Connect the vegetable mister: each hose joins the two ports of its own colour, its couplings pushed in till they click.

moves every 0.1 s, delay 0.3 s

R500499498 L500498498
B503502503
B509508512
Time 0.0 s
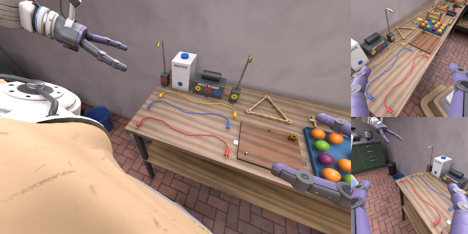C549 R549544274440525577579504561126t500426646i500574647e621560192 L463547347584552516523492403126t500575646i500426647e387508276 E545549

B519517524
B528525535
B535532544
B541539553
B544543559
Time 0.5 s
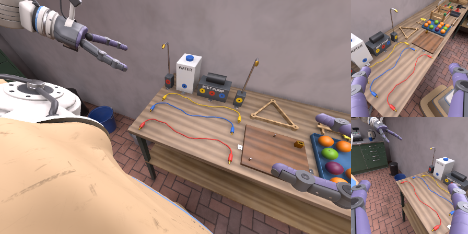C548 R549544275441524577580504560126t500426646i500574647e621560194 L463547347584552516523493403126t500575646i500426647e387508278 E545549

B546544561
B546544560
B545542558
B541539554
B534532544
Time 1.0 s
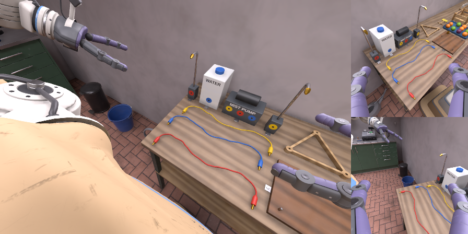C549 R549544274440525576579504561126t500426646i500574647e621560191 L463547347584553516523492403126t500575646i500426647e386508275 E545549

B527525535
B518516523
B508507510
hold
hold
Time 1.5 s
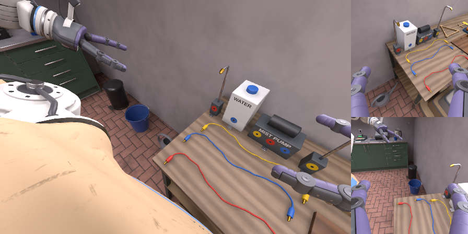C549 R549544273440525576579504561126t500426646i500574647e622560189 L463547346584552516523492403126t500575646i500426647e387508273 E545549

hold
hold
L500500501
R500502499e500503499 L500501498e500504499
R500508496e500509499 L500506497e500510499
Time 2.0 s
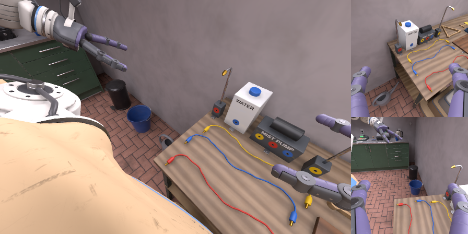C549 R549544274440525576579504561126t500426646i500574647e621560192 L463547347584552516523492403126t500575646i500426647e387508276 E545549

R500515496e500517500 L500514497e500517500
R500521498e500523501 L500521498e500522501
R500526500e499527500 L500526499e499525501
R500527499e499528499 L500527499e500524502
R500524498e500525499 L500523498e500523501
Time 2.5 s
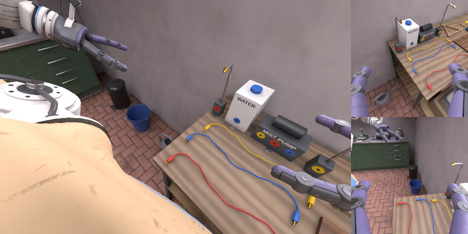C549 R549545274441525577580504561126t500426646i500574647e621561192 L463548347584552516523492403126t500575646i500426647e386508276 E545549

R500520498e501521500 L500520498e500522500
R500520498e502518498 L500520498e500522500
R500520498e505512493 L500520499e500523501
R500521498e507507489 L500519499e500524501
R500521498e508501485 L500520499e500524501
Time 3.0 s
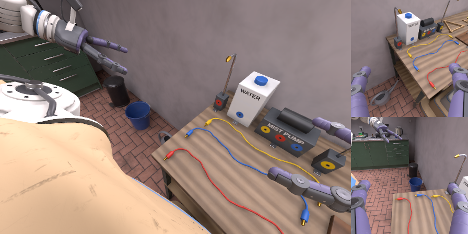C549 R548546274441525577580504560126t500426646i500574647e621561191 L463549346584552516523492403126t500575646i500426647e386509276 E545549

R499522498e509493481 L500521498e501523500
R499522499e509484479 L500521498e500525500
R500522499e507474478 L500521498e500526501
R499518498500499500500e502462479 L500518499e500524501
R500513498e496453482 L500513499e501519501
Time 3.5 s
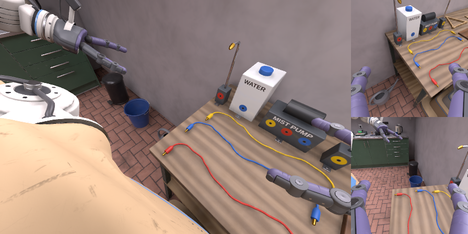C549 R547546273441525577580504560126t500426646i500574647e625548182 L462549346584552516523492403126t500575646i500426647e386509275 E545549

R502505498500500500500e491451487 L500506499e502510501
Re493469492 Le501503501
hold
hold
hold
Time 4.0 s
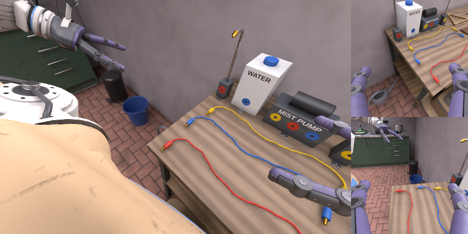C549 R547544273441525577580504560126t500426646i500574647e623520174 L462547345584552516523492403126t500575646i500426647e386509275 E545549

hold
E487502
E460505
E425509
E393513
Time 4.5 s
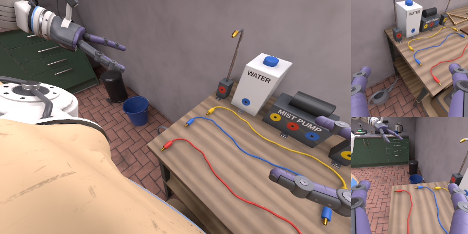C549 R547544273440525576579504561126t500426646i500574647e623520175 L461547345584552516524492403126t500575646i500426647e385509274 E544549

E373515
E369516
L500498498499500500500 E382514
E412511
L501499499
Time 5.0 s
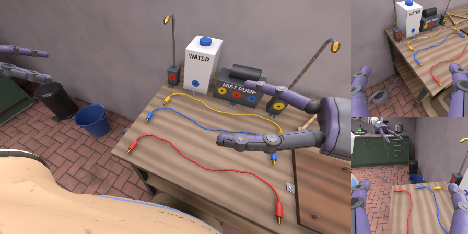C552 R520543290411525537540504592126t500426646i500574647e634519241 L410546312565552555568492427126t500575646i500426647e377508213 E515552

hold
hold
hold
hold
hold
